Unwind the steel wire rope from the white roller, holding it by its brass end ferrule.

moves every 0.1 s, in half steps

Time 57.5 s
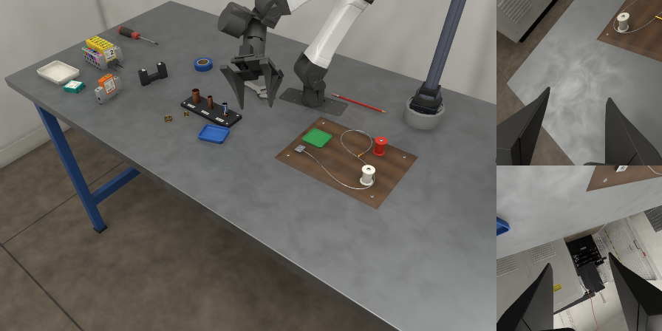C543 R497654464491556417592474472075 L620644402421558479514550585075

hold
R504500499500496500500
R511500497501490502500
R521500492500478506500
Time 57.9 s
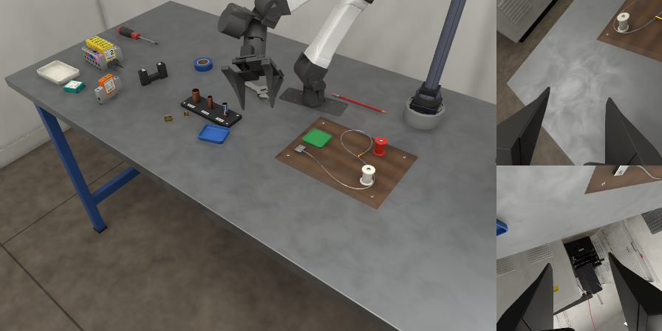C543 R499655464494556417594475475075 L620644402421558479514550585075

R534500485502464509495
R547500482501454513500
R556500481502446513488
R557500481502444515500
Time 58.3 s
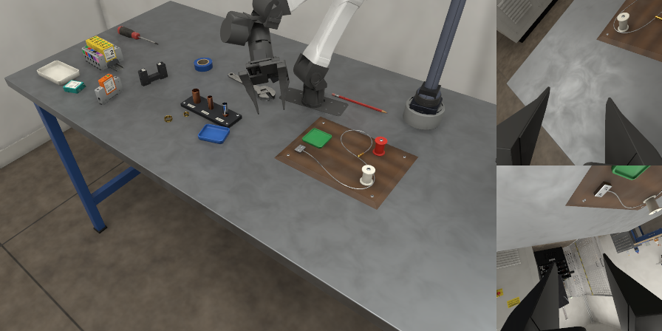C543 R508655461516557420598482507061 L620644402421558479514550585075

R557500481502442515492
R557500483502442515500
R557500481502444513491
R556502481502444515500
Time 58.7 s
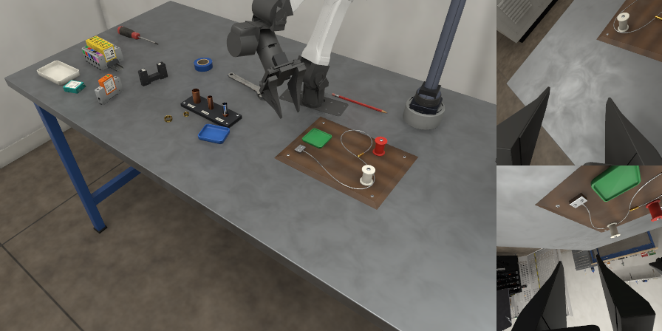C543 R519655457540561431589491544044 L620644402421558479514550585075

R556504481502442515492
R555506483504442516500
R555506483504444516494
R554506484502444515500
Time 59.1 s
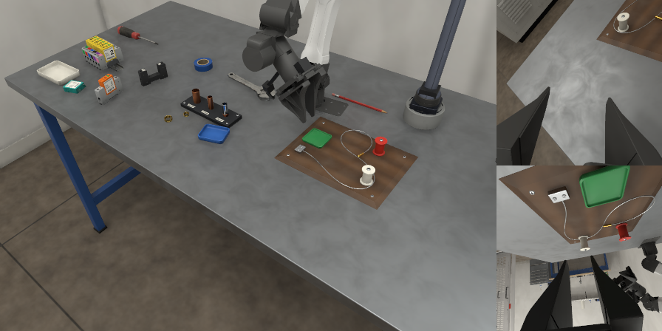C543 R531656454557567452566498575030 L620644402421558479514550585075

R554504484502442515500
R553506484504444516500
R551506483504444516500
R550508485502442515500
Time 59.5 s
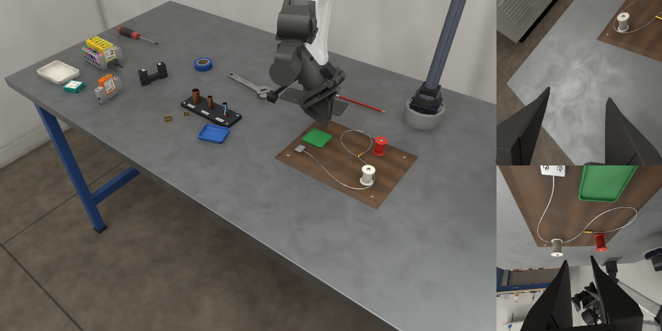C543 R541658451564573477532502595030 L620644402421558479514550585075

R549508487502442515500
R549512487502444515500
R548516487502444515500
R545520490502446515500
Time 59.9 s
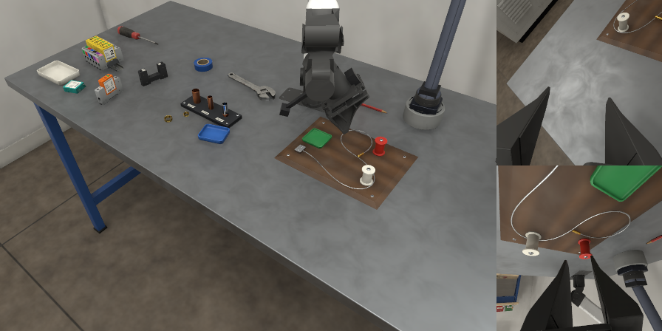C543 R551660449560580502493502600030 L620644402421558479514550585075

R542524491502448513500
R536526492504462509500
R527526493503482505500
R518520497
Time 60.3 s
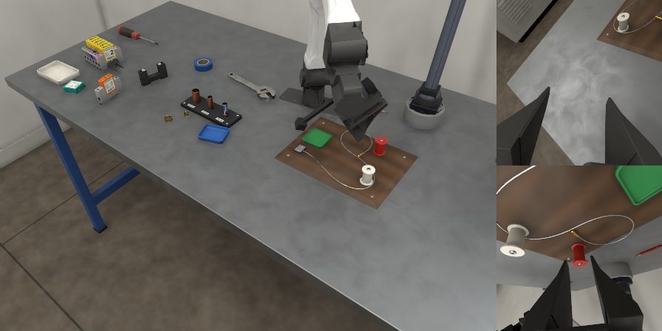C543 R557665448554583516472500596030 L620644402421558479514550585075

hold
hold
hold
R499514504502500499493
R499524504
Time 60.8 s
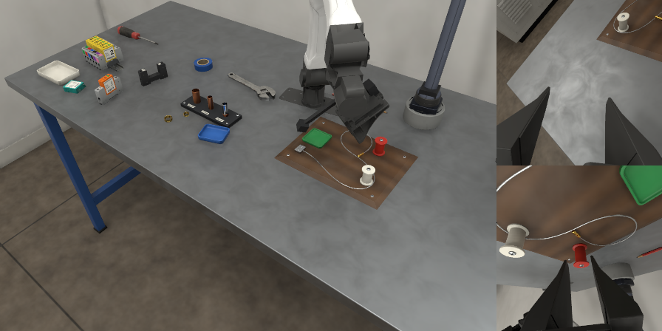C543 R558666447554583515472500596028 L620644402421558479514550585075

R498536506506500495500
R495542503506502493500
R495542503
R499532502
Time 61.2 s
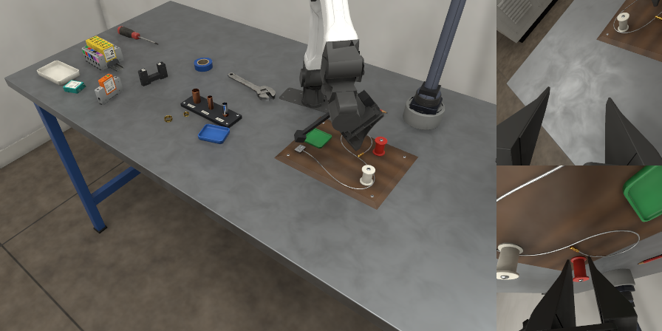C543 R557673448557581518473498596023 L620644402421558479514550585075

R502522501
R500518500
R500514500
R501512502
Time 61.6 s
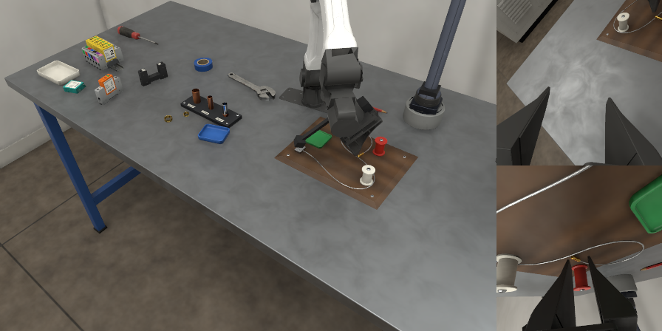C543 R557677448556581518473498596023 L620644402421558479514550585075

R500508500
hold
R502504501
R502504501501500498477
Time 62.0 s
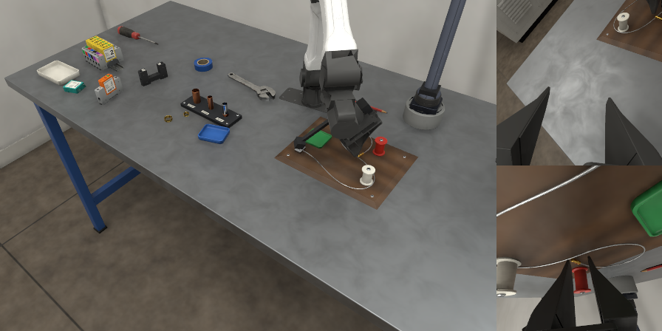C543 R557678448556581518473498596023 L620644402421558479514550585075

R500502500
hold
hold
hold
hold
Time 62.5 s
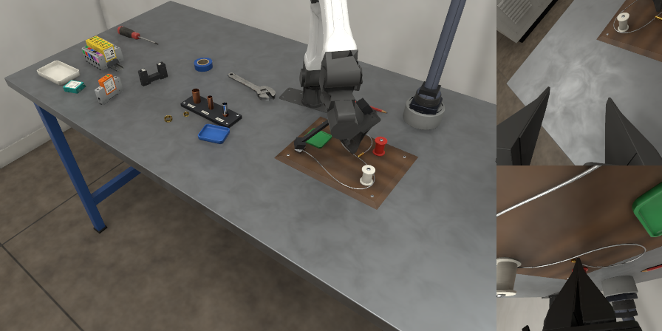C543 R557678448557580518473498596000 L620644402421558479514550585075

R508498500500498500524
R516496503
R523496500
R527500499500500500500
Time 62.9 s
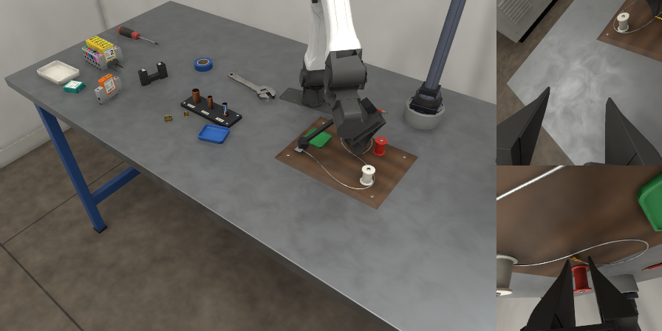C543 R560677448556580518472498596024 L620644402421558479514550585075

R523508500
R514514502
R508514502502500501500
R504514501
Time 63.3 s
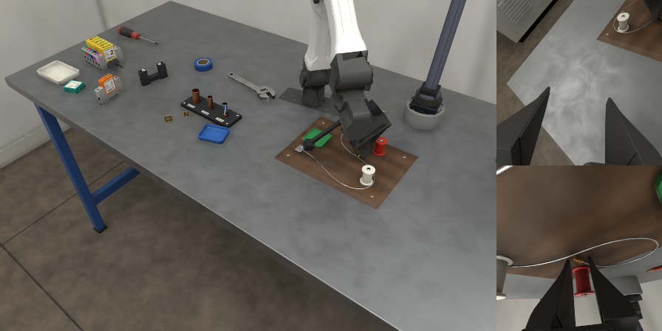C543 R563679448556581518472498596024 L620644402421558479514550585075

R502512501
R502512501502500501476
hold
hold
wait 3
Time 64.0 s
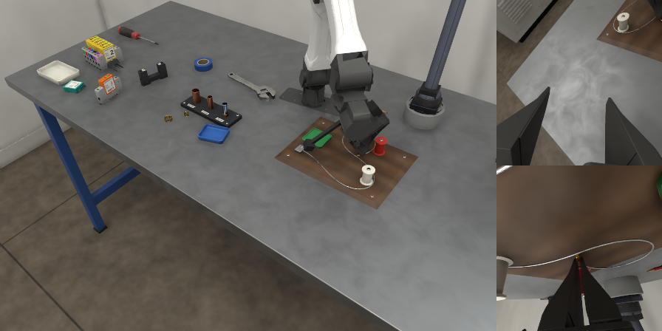C543 R563679448556581518472498596004 L620644402421558479514550585075

hold
R501512502
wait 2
R497498503
R492482506500500500500
R488454505496500499500
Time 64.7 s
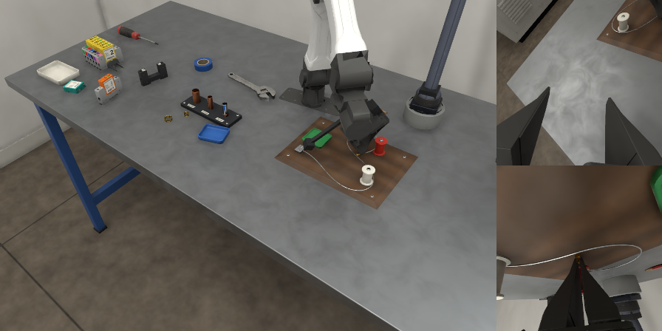C543 R562678449556580519472496596004 L620644402421558479514550585075

R487428494490502497500
R503410476483508493500
R524404459479516492500
R541408443480522490500
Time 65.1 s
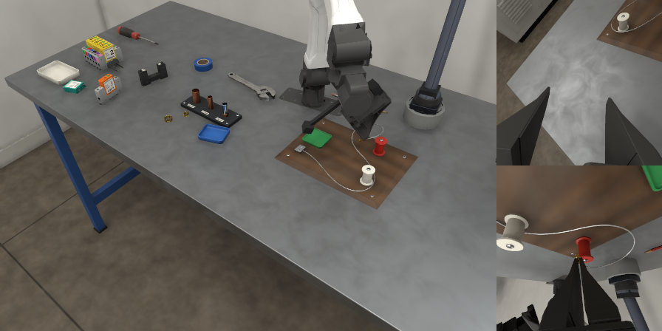C543 R563663445560580509477506597004 L620644402421558479514550585075

R551416431484524491500
R550426421486526490500
R543430408488530490500
R524438403494530492500
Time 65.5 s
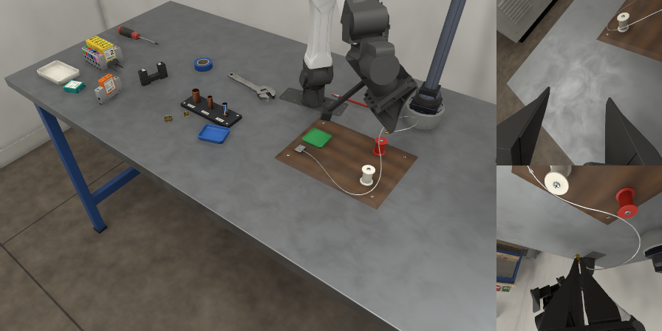C543 R572648430565576490496517598004 L620644402421558479514550585075

R504442399497530495500
R476454404499524498500
R445466409498522501500
R417480420499518504500
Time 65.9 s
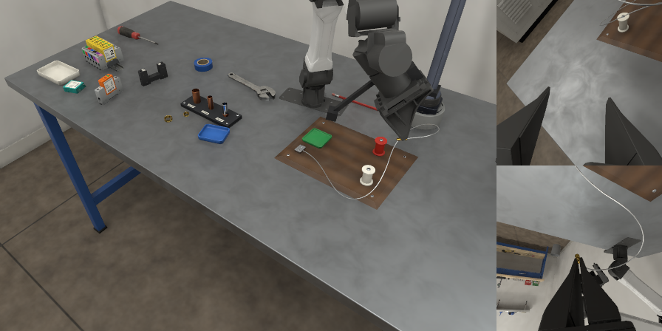C543 R568638411563574477514519597004 L620644402421558479514550585075

R404492435499514504500
R397506447501520502500
R396518458501528502500
R403522468502536501500
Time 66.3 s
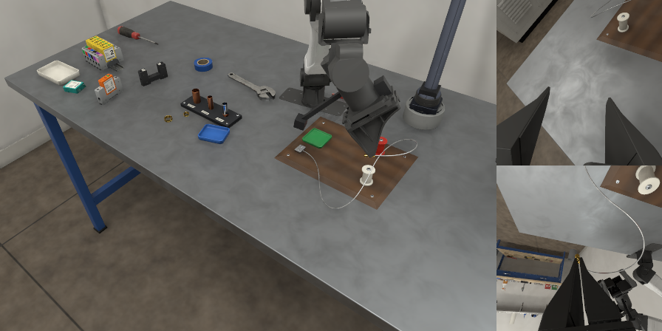C543 R549639400557575468527519594004 L620644402421558479514550585075

R414522473502538499500
R423524480502540499500
R426528483502540499500
R429532488505540497500
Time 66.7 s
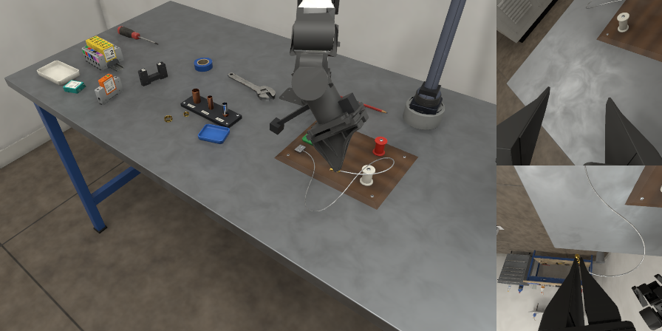C543 R533643395548576455552517584004 L620644402421558479514550585075

R430530490507542498500
R434534491507542498500
R440542493509540496500
R449556496514538494500
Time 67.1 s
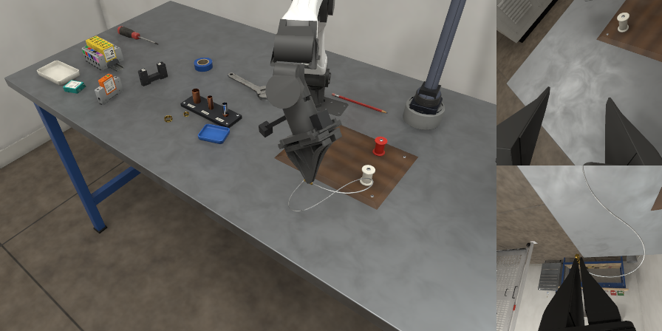C543 R521650393536577447573513567004 L620644402421558479514550585075

R459568497519538493500
R480582498524534495500
R500590500526530495500
R515592500522524496500
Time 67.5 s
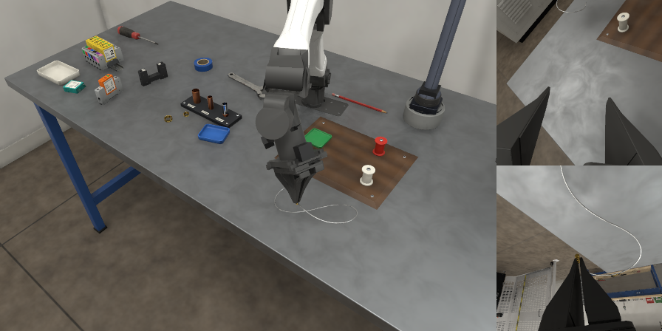C543 R516664393527583451587501549004 L620644402421558479514550585075

R525588499518516497500
R524574496513508498500
R518558497
R510540501
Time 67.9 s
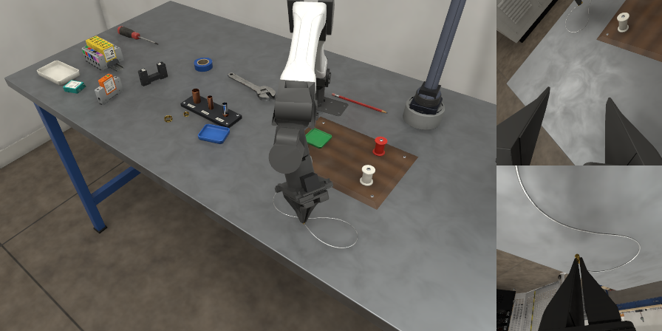C543 R520678392525587457590495543004 L620644402421558479514550585075

R506528502
R502522501
R502518501
R502516501
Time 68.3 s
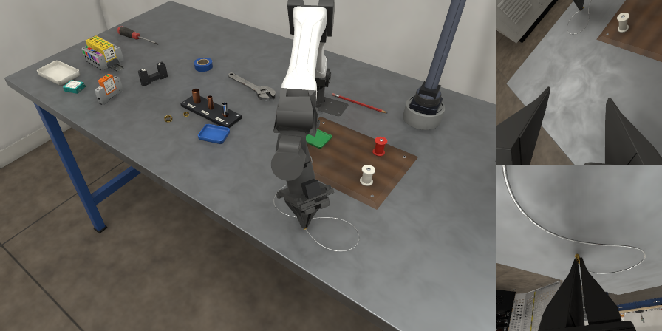C543 R521682392525587457590495543004 L620644402421558479514550585075

hold
hold
hold
R501512502
R502516501502500501522
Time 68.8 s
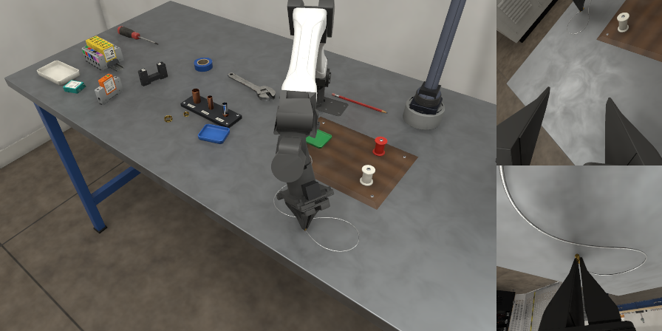C543 R521682392525587457590495543004 L620644402421558479514550585075

hold
hold
hold
R491514495
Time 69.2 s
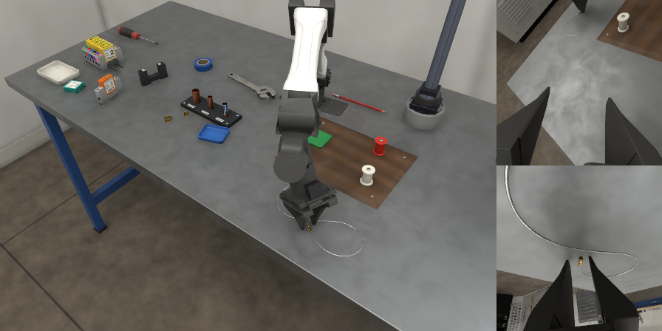C543 R522682393527587458590493543025 L620644402421558479514550585075

R491500495
R493482496
R494452500
R494422507494502505500
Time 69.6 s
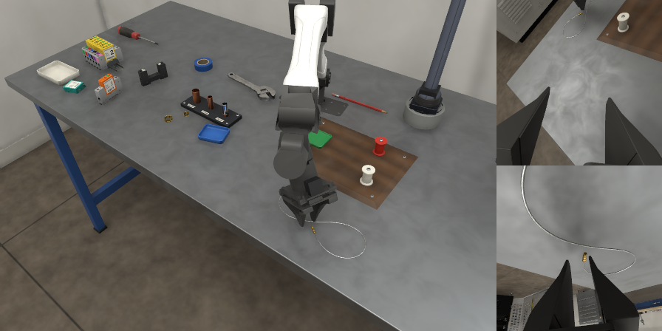C543 R522678393526587459590493543026 L620644402421558479514550585075

R497400516488500505500
R500392529482500505500
R508404544480500505500
R509430557480500503500
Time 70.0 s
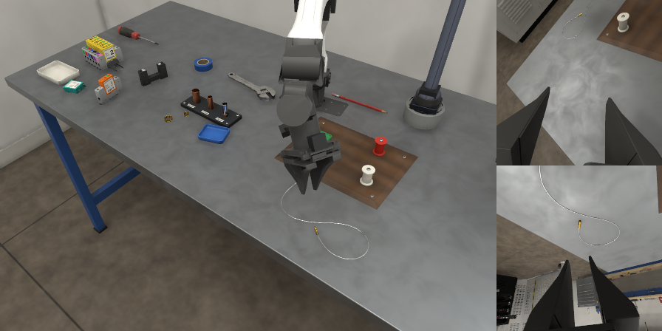C543 R523658399523582448590502543026 L620644402421558479514550585075

R508458552485500502500
R505480539491500502500
R505492520496500501500
hold
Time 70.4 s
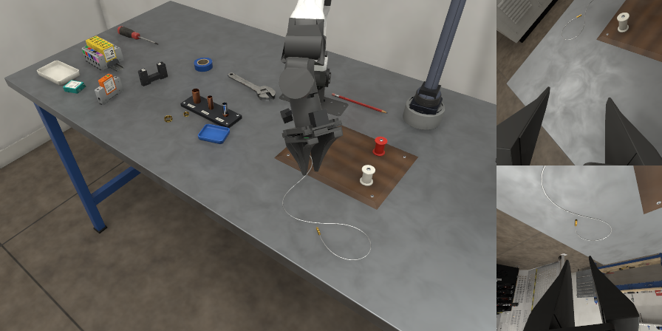C543 R524655406523580444590505543026 L620644402421558479514550585075

hold
hold
hold
hold
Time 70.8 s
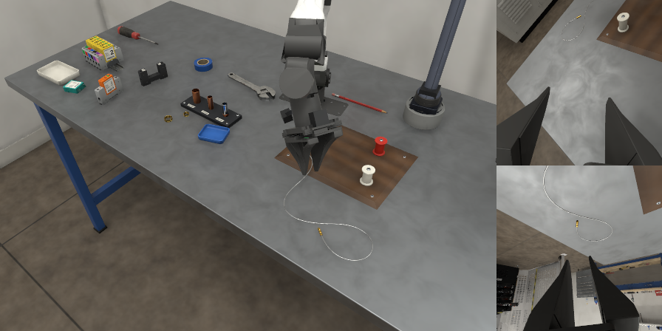C543 R524655406523580444590505543026 L620644402421558479514550585075

hold
hold
hold
hold
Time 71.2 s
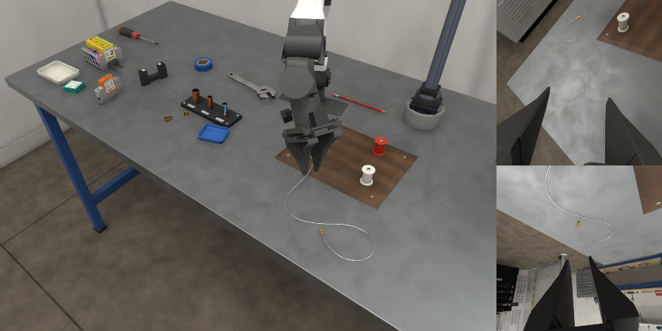C543 R524655406523580444590505543026 L620644402421558479514550585075

hold
hold
hold
hold
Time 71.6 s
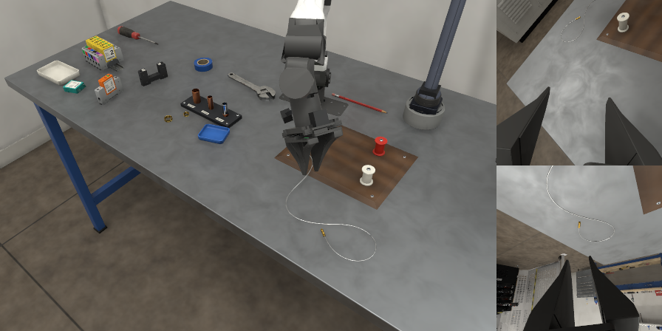C543 R524655406523580444590505543026 L620644402421558479514550585075

hold
hold
hold
hold
